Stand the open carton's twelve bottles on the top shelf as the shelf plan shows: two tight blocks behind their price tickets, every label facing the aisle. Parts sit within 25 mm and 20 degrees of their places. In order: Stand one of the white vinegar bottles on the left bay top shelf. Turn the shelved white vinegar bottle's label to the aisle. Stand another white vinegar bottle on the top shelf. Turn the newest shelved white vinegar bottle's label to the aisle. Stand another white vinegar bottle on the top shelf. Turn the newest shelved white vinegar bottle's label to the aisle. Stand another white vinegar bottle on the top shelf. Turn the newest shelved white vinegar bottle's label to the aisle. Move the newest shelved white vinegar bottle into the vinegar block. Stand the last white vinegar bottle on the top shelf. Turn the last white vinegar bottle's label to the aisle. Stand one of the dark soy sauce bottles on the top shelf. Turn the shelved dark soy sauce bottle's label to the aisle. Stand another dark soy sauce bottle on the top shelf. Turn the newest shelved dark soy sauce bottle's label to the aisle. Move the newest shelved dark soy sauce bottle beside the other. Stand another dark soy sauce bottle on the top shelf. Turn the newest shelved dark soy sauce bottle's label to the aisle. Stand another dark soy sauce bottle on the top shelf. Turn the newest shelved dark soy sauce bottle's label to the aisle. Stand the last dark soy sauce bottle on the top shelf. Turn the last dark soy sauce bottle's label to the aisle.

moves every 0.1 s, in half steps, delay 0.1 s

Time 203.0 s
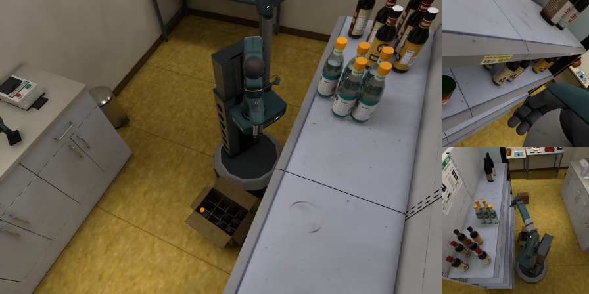C557 R512725408500600505493505400038t515521624i521574625m504575625e516708516

R445636482497514501500i500501500
R442640483500514500500t500499500
R439642484500514500500
R439642486497514501500
R437644490497516501500
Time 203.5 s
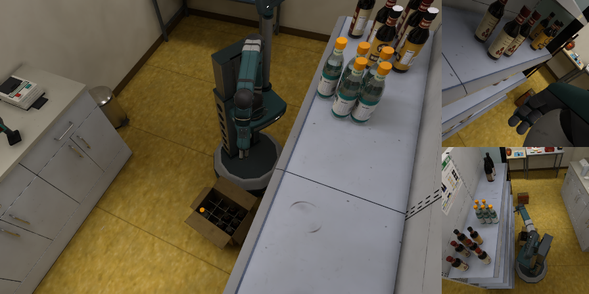C557 R498761403501600505480505402042t515518624i521576625m504576625e517708516

R435644491497516501500
R435642491499514502500
R434642493499514502500
R434640497497514501500
R434642499497514501500
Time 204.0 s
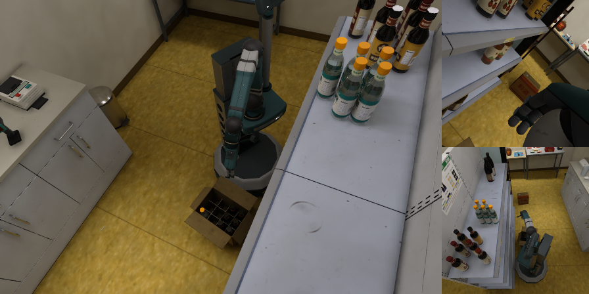C557 R482798401501600504467504406042t515518624i521576625m504576625e513709502

R434640499497514501500
R431642500497514501500
R432640503497514501500
R431640507499514502500
R430640509499514502500
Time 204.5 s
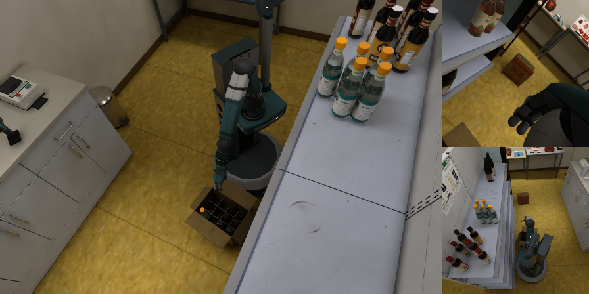C557 R466835401501600502455503411042t515518624i521576625m504576625e498717477

R432640509497514501500
R431642511497514501500
R430642513497514501500
R431640516497514501500
R431640518497514503500
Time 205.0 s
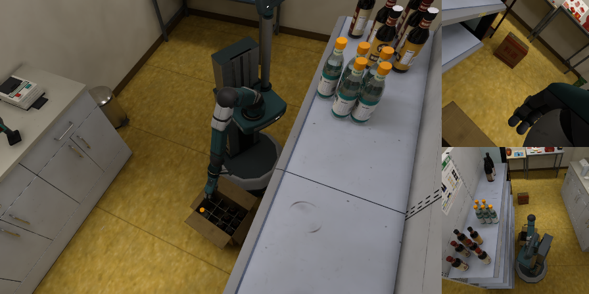C557 R449872404501600502444502417042t515518624i521576625m504576625e478740455

R431640518497514503500
R432640520499514502500
R433640523499514502500
R433640527499514502500
R435638528497514501500
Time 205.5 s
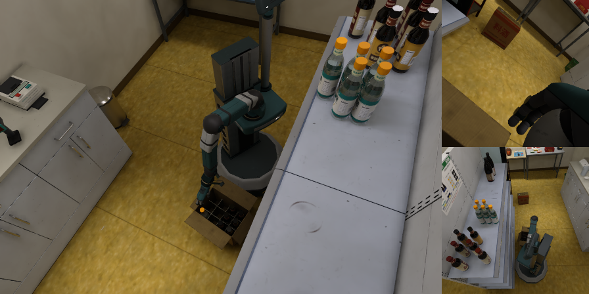C557 R432908409501600501434501425042t515518624i521576625m504576625e460773448

R445634523497512503500
R458630520499508504500
R473620513499504502500
R486606507
R495580502
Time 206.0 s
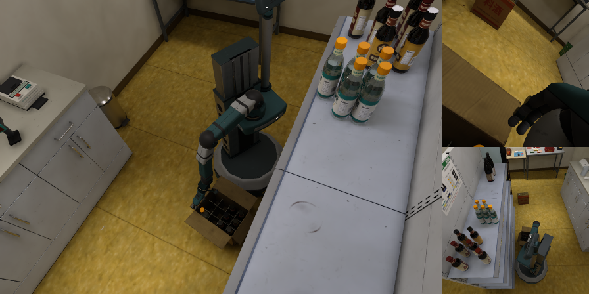C557 R422941414500600501428501430042t515518624i521576625m504576625e454805451

R497552501
R498526499
hold
R500502500
hold
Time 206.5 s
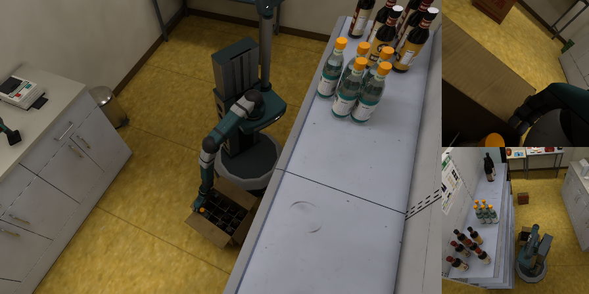C557 R421951414500600500428500430042t515518624i521576625m504576625e455813452

R500500500497502501500
R501504503488510502500
R502510505479516504500
R502516505467522506500
R501522507460526508500
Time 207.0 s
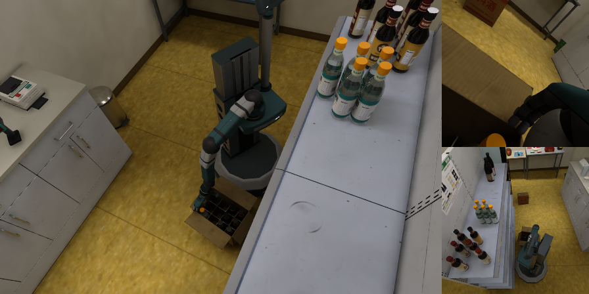C557 R421952414498600493424494435042t515518624i521576625m504576625e455815452

R502524505467520506500
R502526505479512504500
R501526503488506502500
R501526503
R500522500
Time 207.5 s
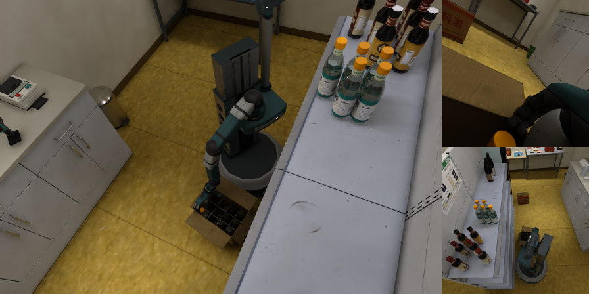C557 R422958414491595470416476451042t515518624i521576625m504576625e459829457

R500516500
R500510500
hold
R500500500
Rm500501501
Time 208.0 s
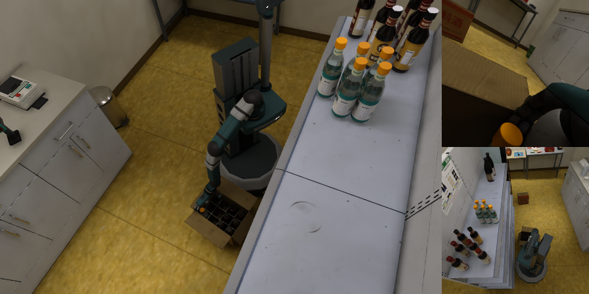C557 R422961414491595470416476451042t515518624i521576625m504575625e459832457

Rt500506500i500494500m500495501
Rt500512500i500488500m500489500
Rt500512500i500488500m500487500
Rt500505500i500499500m500499500
Rt501510497i499493498m500500499
Rt502522493i499485495m501496497
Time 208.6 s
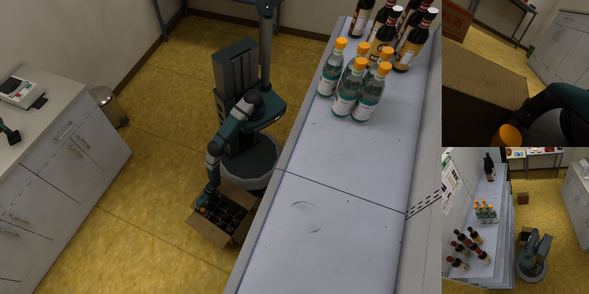C557 R422961414491595470416476451028t515526625i521571626m504568626e459832457

Rt503528489i499478493m501491496
R499500497i499478492
R498500495t503529489i499475492m500489496
R497498497
R497498497i499476492
hold
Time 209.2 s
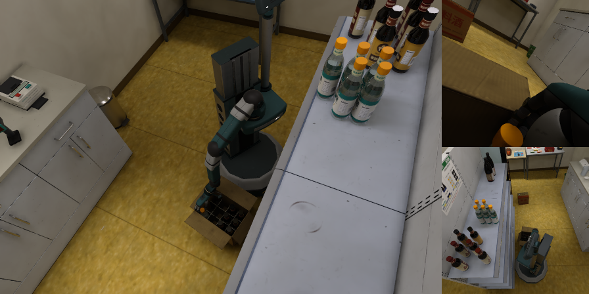C557 R421961414491595470416477451025t515527624i522569626m504565624e460832457

R498496499
R500484500
R498466499
R497436497
R498406499
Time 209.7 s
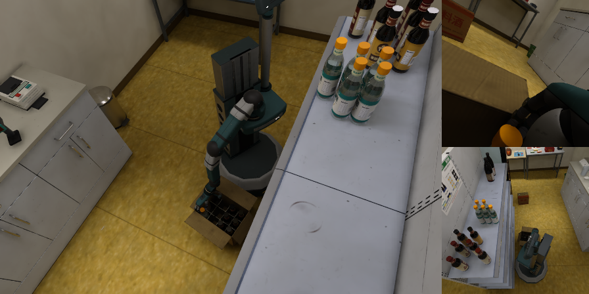C557 R421957414491595470416477451025t515527624i522569626m504565624e457825455

R500390500
R498384499t504531488m501491497
R498384499
R500382500
R501382498
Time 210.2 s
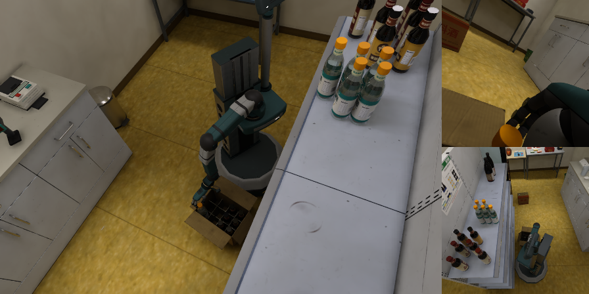C557 R421930414491595470416477451025t515527624i522568626m504565625e453796451

R499382497
R499384497
R501384498
R501384498
R501380498
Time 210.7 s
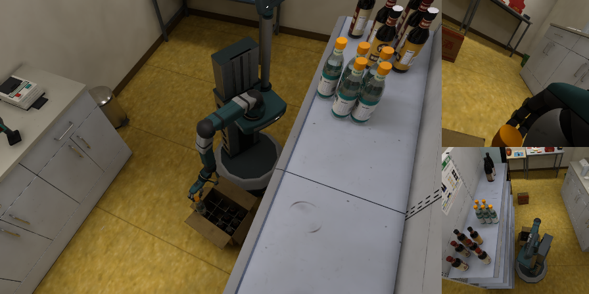C557 R421901414491595470416477451025t515527624i522568626m504565625e456768454

R500378500
R500374500
R500368500
R501370498
R501392498
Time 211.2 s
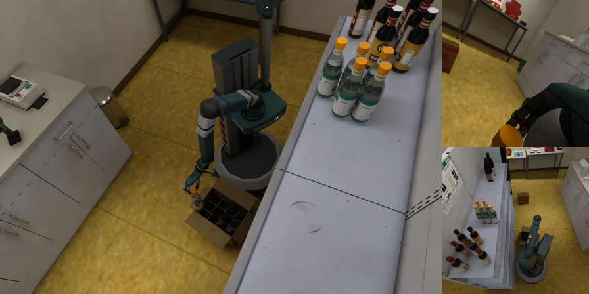C557 R421869414491595470416476451025t515527624i522568625m504565625e467739464

R501422498
R500456500
hold
hold
hold
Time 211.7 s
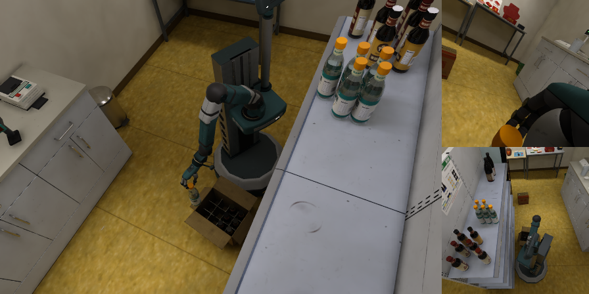C557 R421856414491595470416476451025t514527624i522568625m504565625e472732469

hold
hold
Rt505532488m500492497
hold
hold
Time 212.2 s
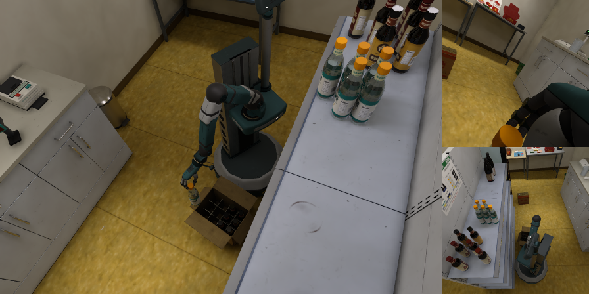C557 R421856414491595470416476451025t515527624i522568625m504565625e472732469

hold
hold
hold
R502490501
R502482501e502484501
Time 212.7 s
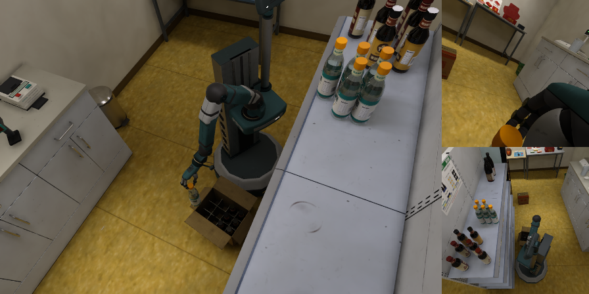C557 R421856413491595470416476451025t515527624i522568625m504565625e472732469

R500470500e502472501
R500460500e500462500
R502454501e503456503
R502444501e506448507
R501442503e508448507
